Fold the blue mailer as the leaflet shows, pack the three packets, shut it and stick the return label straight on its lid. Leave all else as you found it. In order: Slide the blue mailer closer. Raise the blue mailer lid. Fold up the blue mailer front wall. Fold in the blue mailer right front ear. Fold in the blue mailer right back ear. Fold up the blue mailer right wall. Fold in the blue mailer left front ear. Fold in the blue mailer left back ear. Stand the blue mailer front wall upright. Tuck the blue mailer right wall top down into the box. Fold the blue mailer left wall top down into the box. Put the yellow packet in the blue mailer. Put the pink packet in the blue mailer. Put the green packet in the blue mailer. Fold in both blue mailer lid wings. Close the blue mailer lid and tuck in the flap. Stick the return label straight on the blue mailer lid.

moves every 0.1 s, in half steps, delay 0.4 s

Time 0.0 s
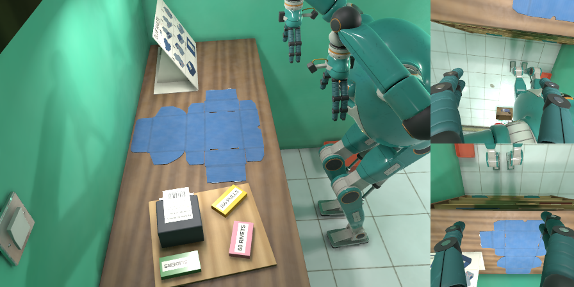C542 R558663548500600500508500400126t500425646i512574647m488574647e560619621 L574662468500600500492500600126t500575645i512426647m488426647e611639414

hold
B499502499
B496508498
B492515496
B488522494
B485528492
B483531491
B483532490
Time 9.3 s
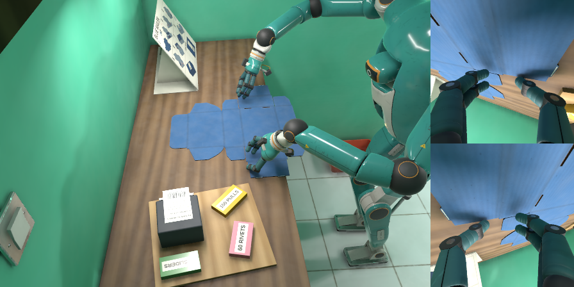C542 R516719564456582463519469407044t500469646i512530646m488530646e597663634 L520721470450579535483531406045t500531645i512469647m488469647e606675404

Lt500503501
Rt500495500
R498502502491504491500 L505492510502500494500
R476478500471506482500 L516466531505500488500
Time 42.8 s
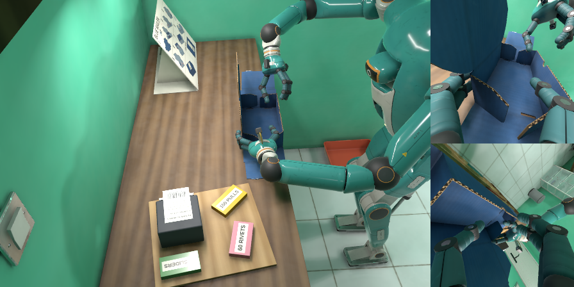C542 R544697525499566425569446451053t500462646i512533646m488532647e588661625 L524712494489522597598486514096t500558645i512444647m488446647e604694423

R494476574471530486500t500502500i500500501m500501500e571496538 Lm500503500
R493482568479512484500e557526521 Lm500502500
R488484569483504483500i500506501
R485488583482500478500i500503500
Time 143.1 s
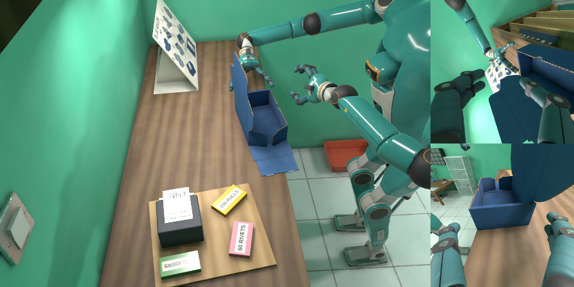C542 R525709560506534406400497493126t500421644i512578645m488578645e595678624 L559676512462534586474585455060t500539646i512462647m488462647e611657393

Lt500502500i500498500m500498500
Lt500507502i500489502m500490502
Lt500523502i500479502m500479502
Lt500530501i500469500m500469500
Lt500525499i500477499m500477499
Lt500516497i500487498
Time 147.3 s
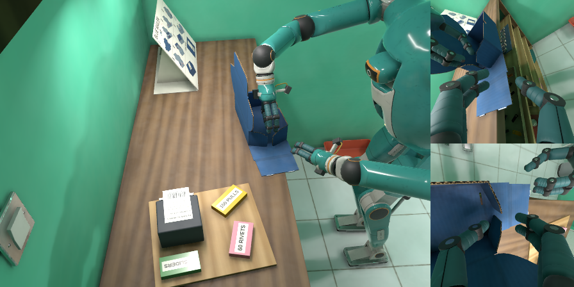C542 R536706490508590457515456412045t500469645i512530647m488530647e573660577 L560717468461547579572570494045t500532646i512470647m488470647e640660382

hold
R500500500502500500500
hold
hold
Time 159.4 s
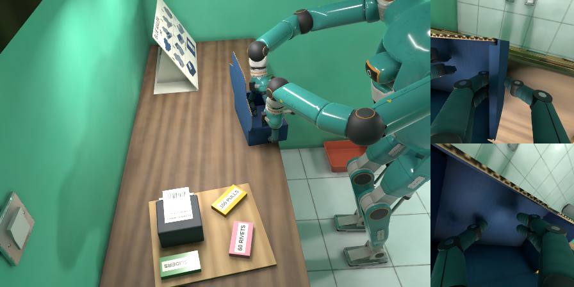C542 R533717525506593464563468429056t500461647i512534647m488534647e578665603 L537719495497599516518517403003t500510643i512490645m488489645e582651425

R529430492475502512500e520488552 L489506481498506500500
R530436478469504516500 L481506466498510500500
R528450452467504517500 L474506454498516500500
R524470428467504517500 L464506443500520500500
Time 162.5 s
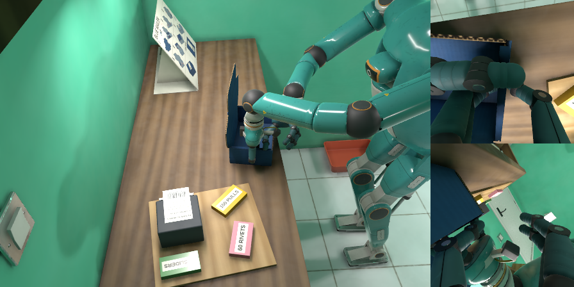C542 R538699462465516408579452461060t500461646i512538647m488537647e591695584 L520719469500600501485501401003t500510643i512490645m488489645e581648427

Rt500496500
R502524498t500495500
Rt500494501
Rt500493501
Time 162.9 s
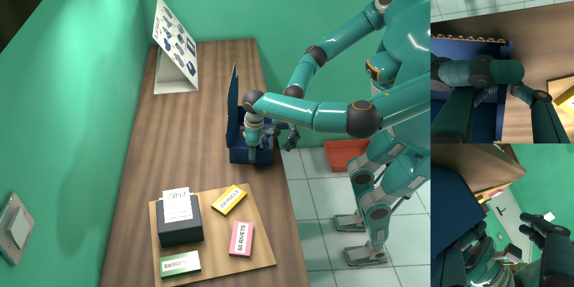C542 R537700462464514408580454462056t500464645i512538647m488537647e591695584 L520720469500600500485500401003t500510643i512490645m488489645e581648427

Rt500492501 Lt500481489i500511495m500511496
R502524498t500491501 Lt500493497i500504499m500504499
R502526498 Lt500501500i500499500m500499500
Rt500491501 Lt500502500i500498500m500498500
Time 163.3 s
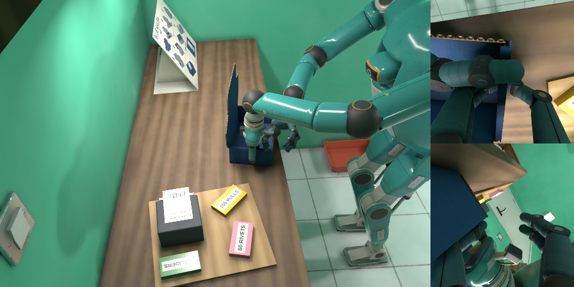C542 R537701462464514408580455462056t500465645i512538647m488537647e591695584 L520720469500600500485500401003t500510643i512490645m488489645e581648427

Rt500490501 Lt500503500i500497500m500497500
Lt500504500i500496500m500496500
R502526500501500492500t500489500 Lt500508501i500494501m500494501
Lt500508501i500494501m500494501
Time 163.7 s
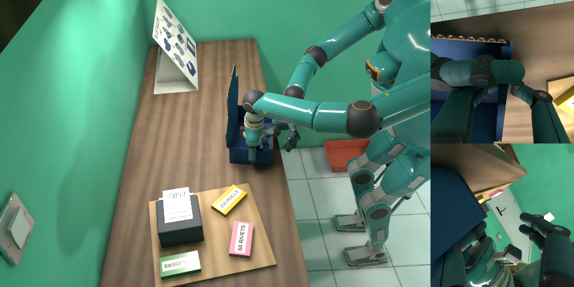C542 R538701462464514408580455462057t500464645i512538647m488537647e591695584 L520720469500600500485500401007t500512644i512488645m488488645e581648427

Rt500489500 Lt500506501i500495501
Rt500489500 Lt500503501m500497501
hold
Rt500489500
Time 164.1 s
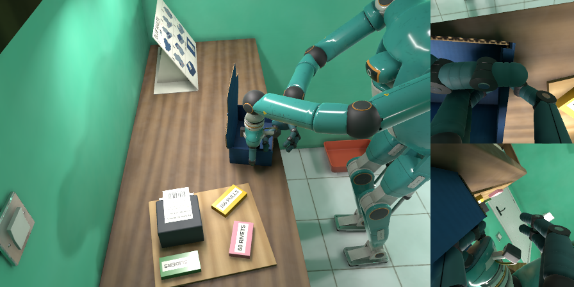C542 R538700462464514408581455462058t500463645i512538647m488537647e591695584 L520720469500600500485500401017t500517644i512484646m488483645e581648427

Rt500489500
Rt500488500 Li500499500
hold
L496502498
R498528502
hold
Rt500488501
hold
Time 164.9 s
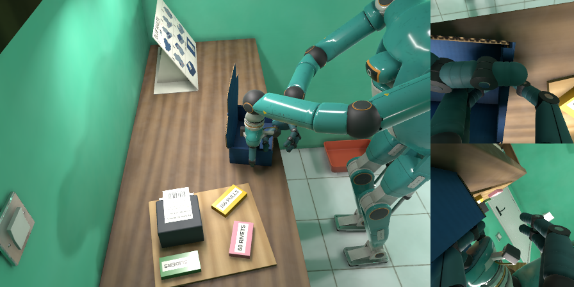C542 R538700462464513408581455462059t500461645i512538647m488537647e591695584 L520720469500600500485500401025t500522645i512479646m488479647e581648427

hold
R500508504
R502486506503498492500
R508470525503498492500 L498502500
R520458546505500492500t500496500
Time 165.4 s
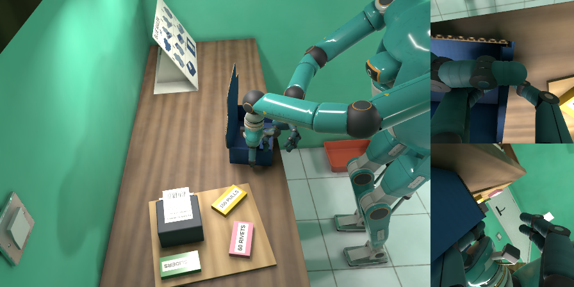C542 R538700462464513408581455462059t500461645i512538647m488537647e591695584 L520720469500600500485500401026t500522645i512479646m488479647e581648427

R528460556513502487500t500507500e511502543
R524466554520502481500t500510499
R513482535515502485500
R505496512
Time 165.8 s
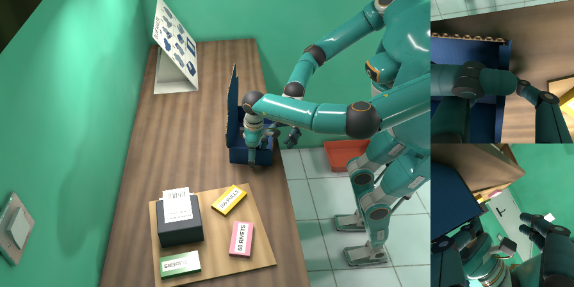C542 R539696466465517408579452461070t500451646i512538647m488537647e591695589 L519720469500600500485500401026t500522645i512479646m488479647e581648427

Rt500502500
hold
hold
hold
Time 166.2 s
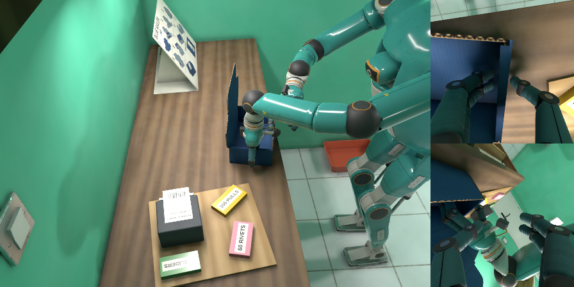C542 R544690475466530411574450455062t500459646i512538647m488537647e591693594 L519720469500600500485500401026t500522645i512479646m488479647e581648427

R497494540510498497500t500508500i500492500m500492500 L500466500
R495486584521496492500t500512500i500488500m500488500 L500428500
R491480608523494490500t500512500i500488500m500488500 L500410500
R489486611525494490500t500503499i500497499m500497499 L502418498t500505500i500495500m500495500
R485484619525494490500t500513497i500490498m500490498 L503432488500498500500t500513500i500487500m500487500
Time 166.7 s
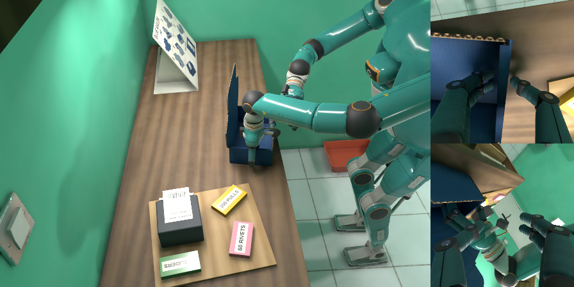C542 R544690476467531411574449455060t500461645i512538647m488537647e591693594 L520720469500600500485500401026t500522645i512479646m488479647e581648427

R478484627525494490500t500503499i500497499m500497499e514438577 L505452482500490500500t500521500i500479500m500479500e507468487
R473486632525492490500t500513497i500490498m500489498 L510460477500464498500t500519500i500481500m500481500
R467488638525492490500t500497502i500501501m500501501 L512462469500440498500t500512500
R459488639525494490500 L517466459500430498500
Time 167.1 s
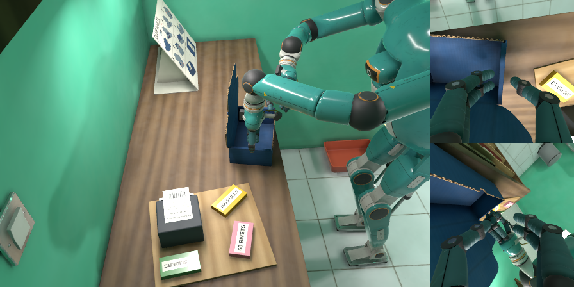C542 R542687499472549417572454448038t500472645i512527646m488527646e588679612 L519701468500600500485500401030t500524645i512477646m488477647e581640426

R455490637523494490500t500494502 L526472454500426498500
R454492631523494490500 L538482457502426500500
R450496624525494490500 L547494464502428500500e538484449
R449496612525494490500 L550506478500428498500
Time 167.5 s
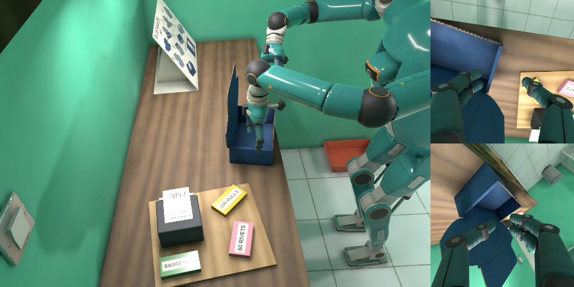C542 R535685528480565427571459444024t500479644i512521646m488520646e592666627 L522692462500600500517500401069t500544645i512457646m488458647e584634421

R452498605525496490500 L549514492500426498500
R452500595525496490500 L546520502502426498500
R455500583525496490500 L538516507502432498500
R472500550517496493500 L524512506500458498500
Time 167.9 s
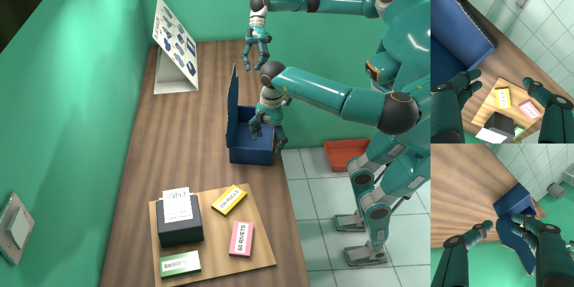C542 R525684556488578438571464440032t500475645i512524646m488523647e593657632 L530688453499600500566500425071t500545645i512456646m488457647e591631411

hold
hold
R500502500
hold
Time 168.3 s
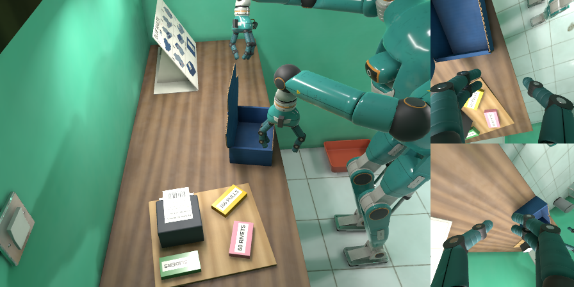C542 R515683576496587452571469437032t500475645i512524646m488523647e588650628 L539692454500600500594500467071t500545645i512456646m488457647e596631405

hold
L500500502
L502498502
hold
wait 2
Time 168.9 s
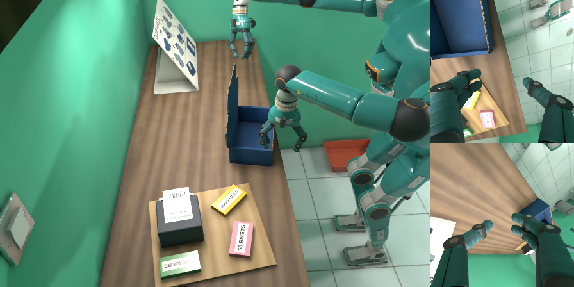C542 R515683577496588453572470437032t500475645i512524646m488523647e587649626 L540692454500600499595500469071t500545645i512456646m488457647e596631405

B500501499
B500503498
B500507496
B500511493
B500514490
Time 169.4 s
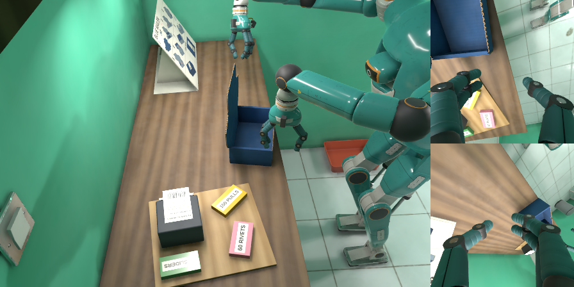C542 R515684577496588453571470437032t500475645i512524646m488523647e587649626 L540692454500600499595500469071t500545645i512456646m488457647e596631405

B500517488
B501521487
B501524485
B501527483
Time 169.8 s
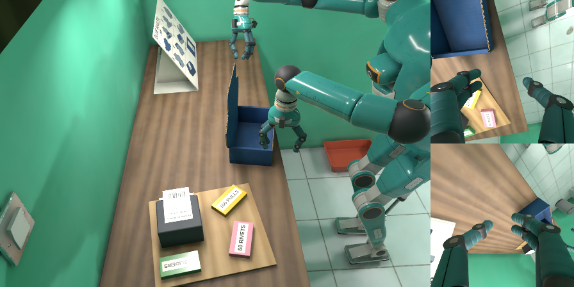C542 R516684576495588453570470436032t500475645i512524646m488523647e588649624 L539692453500600499594500467071t500545645i512456646m488457647e595631403

B501529480
B501531479
B500533478
B501535477
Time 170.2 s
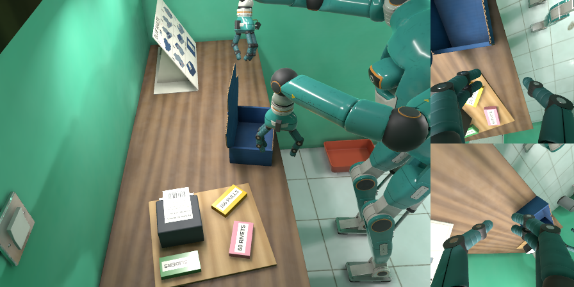C542 R518684573493588453568470433032t500475645i512524646m488523647e592649619 L536692449500600499593500463071t500545645i512456646m488457647e590631397

B501537476
B501538475
B501538475
B501538475
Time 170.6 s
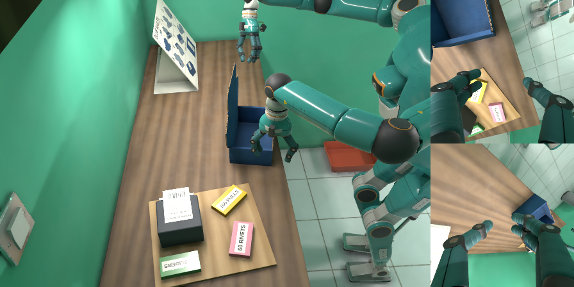C542 R522684568490588454563469429032t500475645i512524646m488523647e598649610 L532692444500600499590500457071t500545645i512456646m488457647e582631389

B501538475
B502538474
B502538475
B501537476
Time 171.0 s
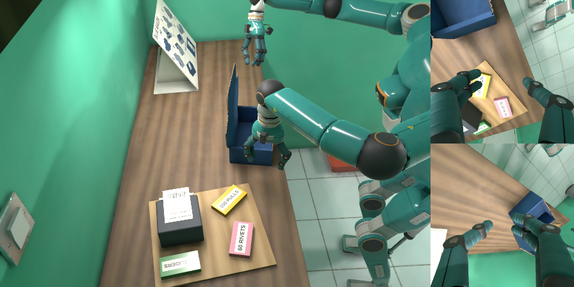C542 R525684562487588455558470424032t500475645i512524646m488523647e605649598 L526692437500600499587500451071t500545645i512456646m488457647e572631379

B501535477
B501533478
B501531479
B500529481
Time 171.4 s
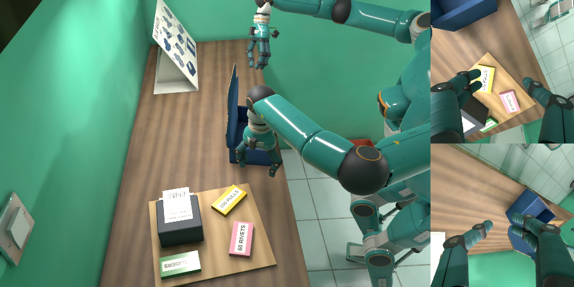C542 R528684556484588456551470420032t500475645i512524646m488523647e611649586 L519692432500600499583500444071t500545645i512456646m488457647e561631370

B500527482
L500500500 B501524484
B501521486
B500518488
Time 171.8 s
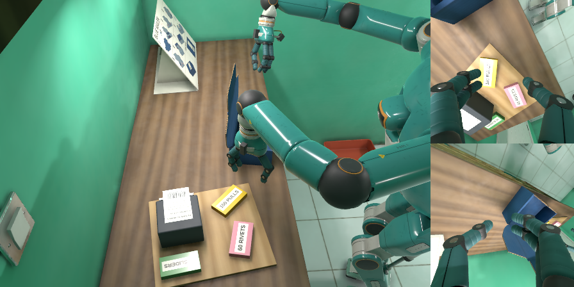C542 R531684551481588457546470417032t500475645i512524646m488523647e615649575 L513692428500600499579500439071t500545645i512456646m488457647e551631363

B500514491
B500510493
B500507495
hold
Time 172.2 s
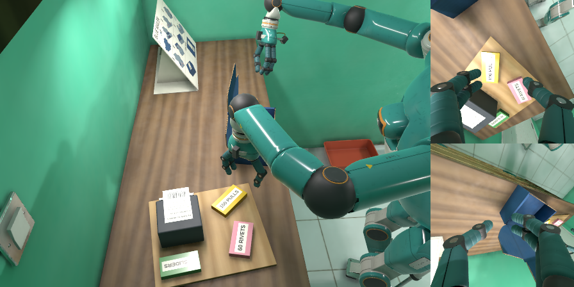C542 R532684547479588458542470415032t500475645i512524646m488523647e618649567 L509692425500600499576500435071t500545645i512456646m488457647e543631358

hold
hold
hold
hold
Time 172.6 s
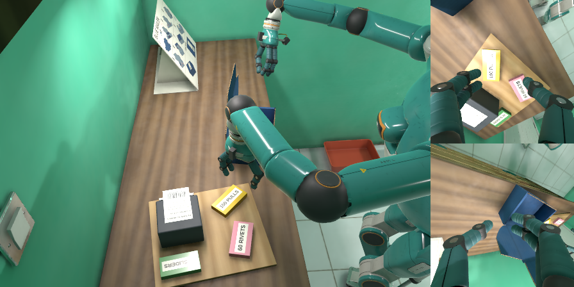C542 R533684546478588459540470414032t500475645i512524646m488523647e619649563 L507692424500600499575500434071t500545645i512456646m488457647e539631356

L494504502
L467522509
L442540518502498500500
L457532515
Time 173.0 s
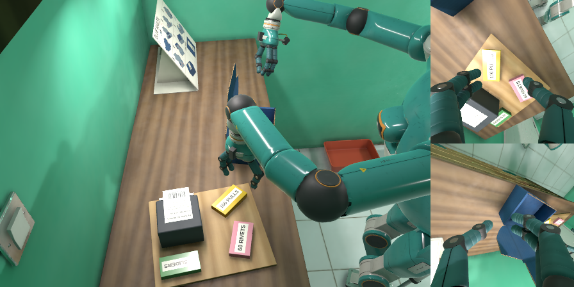C542 R533684546478588458540470414032t500475645i512524646m488523647e619649563 L507692424500600499575500434071t500545645i512456646m488457647e539631356

L484512505500500500500
hold
hold
hold
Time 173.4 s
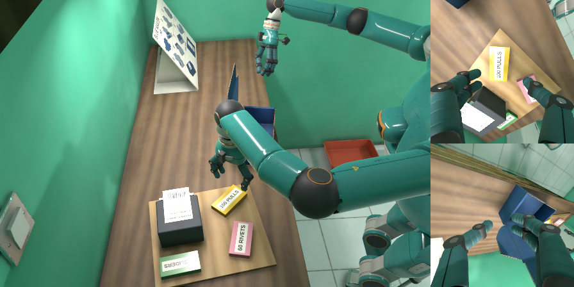C542 R533684546478588459540470414032t500475645i512524646m488523647e619649563 L500698426500600500575500434071t500545645i512456646m488457647e538634360

hold
L502526502
L502550504500502500500
L502568504
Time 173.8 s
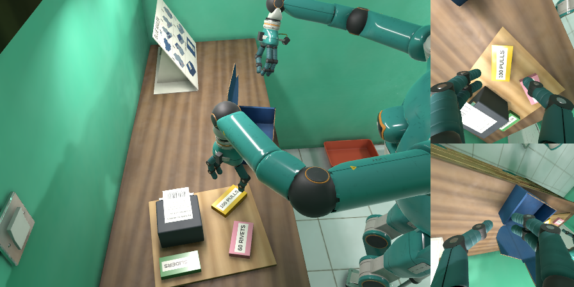C542 R533683546478588459540470414032t500475645i512524646m488523647e619649563 L499698426500600500575500434071t500545645i512456646m488457647e537635362

L500570502
L500570502
L500560502t500496500i500504500m500504500e500522506
L500540500t500488500i500512500m500512500
